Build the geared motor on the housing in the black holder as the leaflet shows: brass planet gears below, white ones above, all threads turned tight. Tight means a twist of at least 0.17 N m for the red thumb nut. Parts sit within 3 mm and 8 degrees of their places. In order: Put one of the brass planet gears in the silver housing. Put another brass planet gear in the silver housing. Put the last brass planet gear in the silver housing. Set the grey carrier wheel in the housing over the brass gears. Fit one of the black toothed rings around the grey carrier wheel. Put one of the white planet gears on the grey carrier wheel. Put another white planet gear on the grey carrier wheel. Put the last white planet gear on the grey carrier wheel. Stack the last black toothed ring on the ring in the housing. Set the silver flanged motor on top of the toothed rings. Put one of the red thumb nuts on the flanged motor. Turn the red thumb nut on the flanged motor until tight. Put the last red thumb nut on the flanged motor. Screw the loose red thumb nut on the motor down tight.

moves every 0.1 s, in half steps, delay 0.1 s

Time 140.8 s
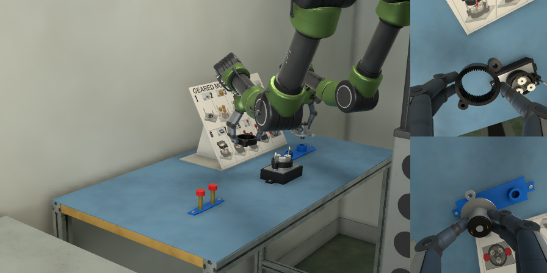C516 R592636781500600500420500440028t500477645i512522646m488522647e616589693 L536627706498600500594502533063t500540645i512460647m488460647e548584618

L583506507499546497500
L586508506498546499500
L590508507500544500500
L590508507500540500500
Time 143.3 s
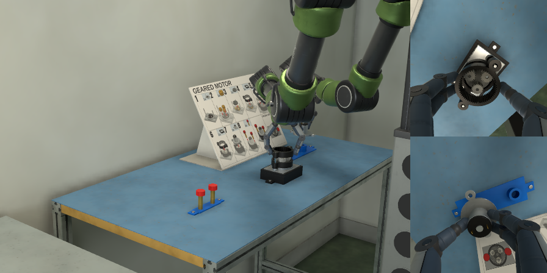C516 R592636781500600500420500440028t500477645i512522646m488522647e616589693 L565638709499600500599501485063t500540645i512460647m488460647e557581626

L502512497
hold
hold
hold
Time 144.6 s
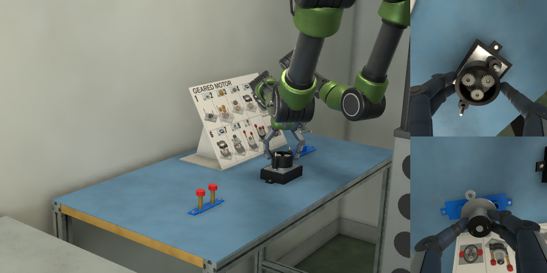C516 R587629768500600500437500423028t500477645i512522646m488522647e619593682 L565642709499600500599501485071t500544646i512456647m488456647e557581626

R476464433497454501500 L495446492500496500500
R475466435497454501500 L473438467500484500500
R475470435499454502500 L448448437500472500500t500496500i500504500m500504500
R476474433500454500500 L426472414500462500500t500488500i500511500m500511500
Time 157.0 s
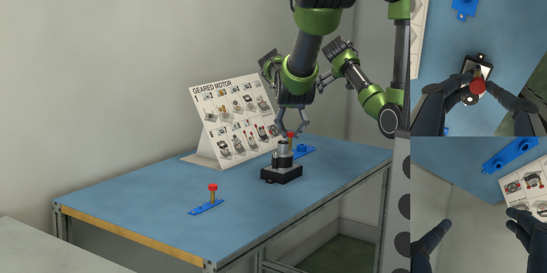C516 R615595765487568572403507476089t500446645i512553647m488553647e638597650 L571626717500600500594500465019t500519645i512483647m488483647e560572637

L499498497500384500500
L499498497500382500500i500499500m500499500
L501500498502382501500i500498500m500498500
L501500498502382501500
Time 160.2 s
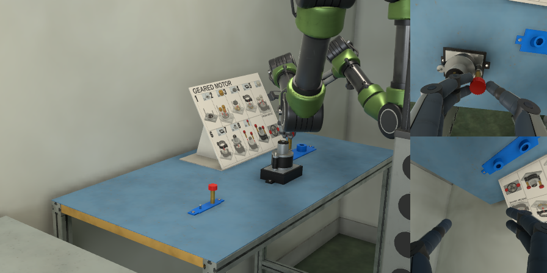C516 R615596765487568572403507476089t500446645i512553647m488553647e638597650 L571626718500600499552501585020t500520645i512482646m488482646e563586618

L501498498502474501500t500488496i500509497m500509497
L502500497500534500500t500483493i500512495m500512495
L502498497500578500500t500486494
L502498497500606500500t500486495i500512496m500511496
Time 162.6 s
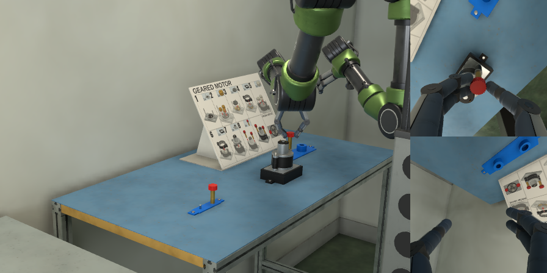C516 R615596765487568572403507476089t500446645i512553647m488553647e638597650 L571626718499600500600501496020t500520644i512483646m488482646e559576632

L501498498501382498500
L501498498502382501500
L501498498502384501500
L499498497502384501500
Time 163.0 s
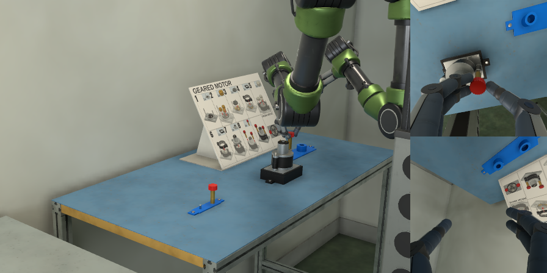C516 R615596764487568572403507476089t500446645i512553647m488553647e638597650 L571626718500600499579501562020t500520644i512483646m488482646e561584622

L501498498503390499500t500498501i500501501m500502501
L501498498503426499500t500502501i500499501m500498501
L501498498500472500500t500496499i500504499m500503499
L502498497500534500500t500490496i500509496m500508497
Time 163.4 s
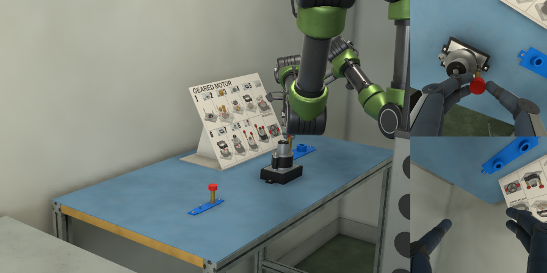C516 R615595764487568572403507476089t500446645i512553647m488553647e638597650 L571626718500600500526500597020t500520645i512483647m488482647e564587616

L502498497500578500500t500484494i500513495m500512496
L502498497500606500500t500489496i500511496m500509497
L500498496500616500500
L500498496501618498500t500488495
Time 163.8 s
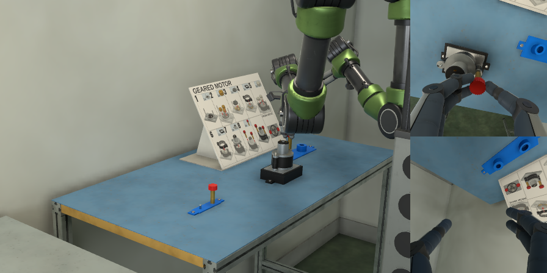C516 R614596765487568572403507476089t500446645i512553647m488553647e638597650 L571626718500600499556501583015t500517644i512485646m488485645e563586618

L500498496501618498500i500511496m500509497
L500498496501618498500t500487495i500512496
L500498496501618498500m500510497
L500498496500618500500t500486495
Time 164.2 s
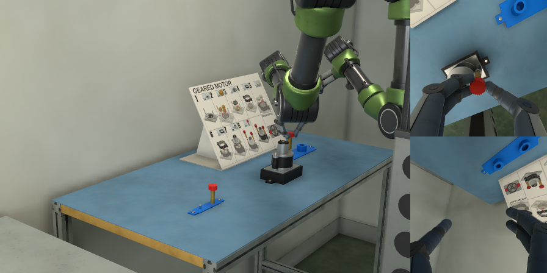C516 R615596765487568572403507476089t500446645i512553647m488553647e638597650 L571626718499600500597501526015t500517644i512485646m488485645e560580627

L500496496498610499500t500490496i500509497m500507498
L500496496498574499500t500496499i500503499m500502499
L500496496498528499500t500501500i500499500m500499500
L499498497500468500500t500502500i500498500m500498500
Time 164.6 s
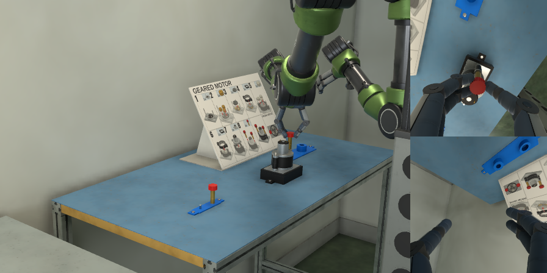C516 R615596765487568572403507476089t500446645i512553647m488553647e638597650 L571626718500600500593500462016t500517644i512484646m488484646e560572638

L499498497500422500500
L499498497500392500500
L501498498500382500500
L501498498502382501500
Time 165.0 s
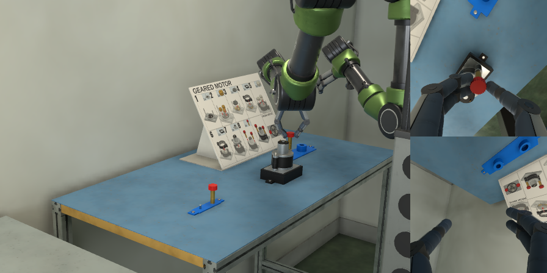C516 R615595764487568572403507476089t500446645i512553647m488553647e638597650 L571626718500600499600500495020t500520644i512483646m488483646e559576633

L503498499503382499500
L501498498503384499500
L499498497503382499500
L499498497500384500500
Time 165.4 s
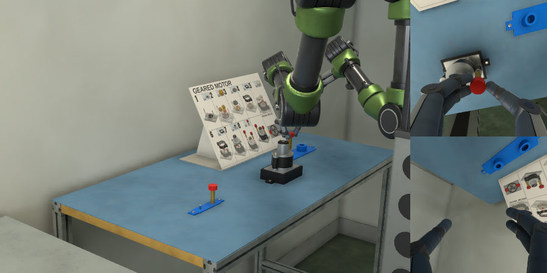C516 R615596765487568572403507476089t500446645i512553647m488553647e638597650 L571626718500600499579500562020t500520644i512482646m488482646e561584622

L501498498502390501500t500502501i500502500m500502501
L501498498502426501500t500497500i500504499m500503500
L501498498502472501500t500490497i500509497m500508498
L502500497500534500500t500484494i500512495m500512495
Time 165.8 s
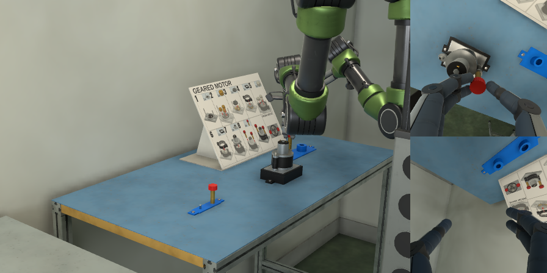C516 R615595764487568572403507476089t500446645i512553647m488553647e638597650 L571625718500600500526500597020t500520645i512484646m488483647e564587616

L502500497500580500500i500511496
L502498497500606500500t500486495i500512496m500512496
L502498497501616498500
L502498497501618498500m500511496
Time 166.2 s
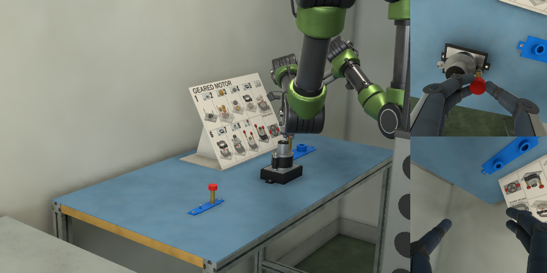C516 R614596765487568572403507476089t500446645i512553647m488553647e638597650 L571626718499600500557501582015t500517644i512486645m488485646e563586618

L500498496501618498500
L500498496501618498500
L500498496498618499500
L500498496498618499500
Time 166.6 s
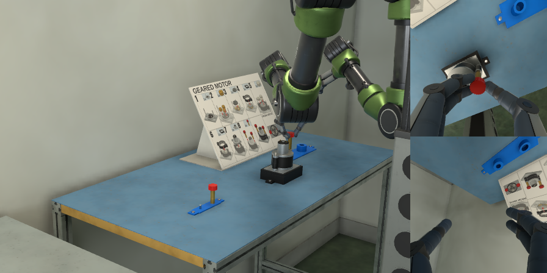C516 R615596765487568572403507476089t500446645i512553647m488553647e638597650 L571626718499600500597500525015t500517644i512486646m488485646e560580627

L500498496498612499500
L500498496501578498500
L500498496501540498500t500488495i500511496m500510496
hold
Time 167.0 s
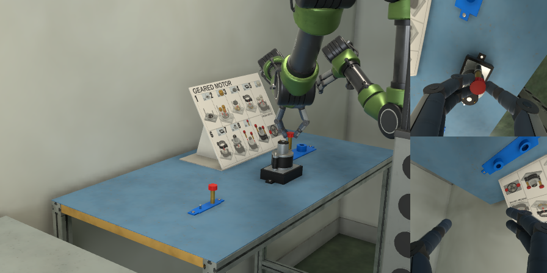C516 R615596765487568572403507476089t500446645i512553647m488553647e638597650 L571626718500600500592500461015t500517644i512486646m488485646e560571638

hold
hold
L500498496500496500500t500490496i500508497m500508497
L500498496500486500500t500497499i500503499m500503499
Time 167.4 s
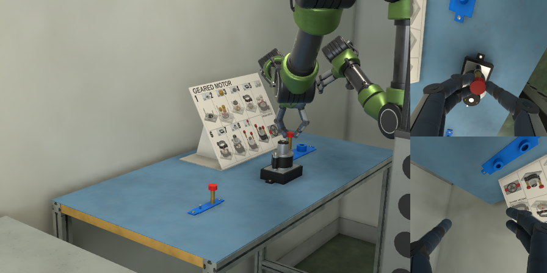C516 R615596765487568572403507476089t500446645i512553647m488553647e638597650 L571626718500600500590500456015t500517644i512486646m488485646e560571638

L499498497500452500500t500501500i500499500m500499500
L499498497500418500500t500502500i500498500m500498500
L501498498500394500500
L501498498500384500500
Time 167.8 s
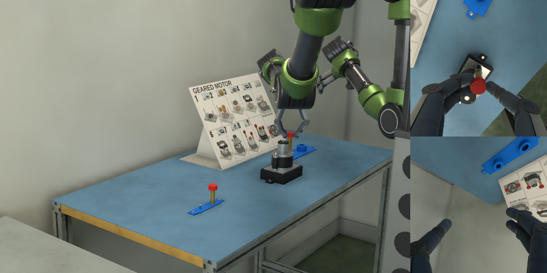C516 R615596765487568572403507476089t500446645i512553647m488553647e638597650 L571626718500600500599500487020t500520644i512484646m488483646e559574635

L501498498500382500500
L501498498500382500500
L501498498502384501500
L501498498502384501500
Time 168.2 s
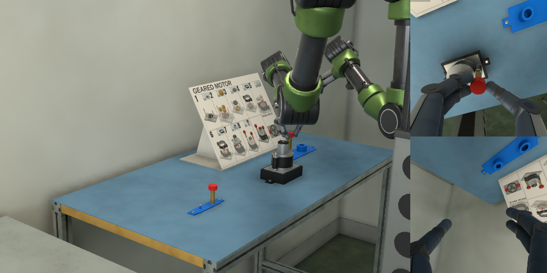C516 R615596764487568572403507476089t500446645i512553647m488553647e638597650 L571626718500600499584501555020t500520644i512483646m488482646e561582624

L501498498503382499500
L501498498503390499500t500503501i500501500m500502500
L501498498503426499500t500494499i500505499m500505499
L501498498502474501500t500485495i500511496m500512496
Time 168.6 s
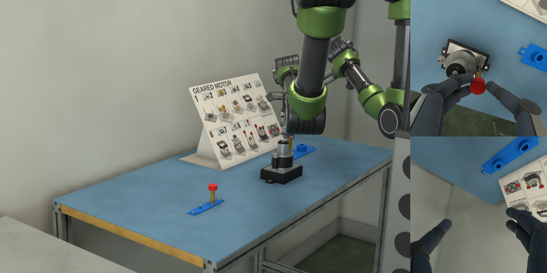C516 R615595764487568572403507476089t500446645i512553647m488553647e638597650 L571626718500600500530500595021t500521645i512483646m488483646e564586617

L502498497500534500500t500479491i500516494m500517494
L502498497500578500500t500482492
L502498497500606500500i500515494m500516494
L502498497500616500500t500483493m500515494
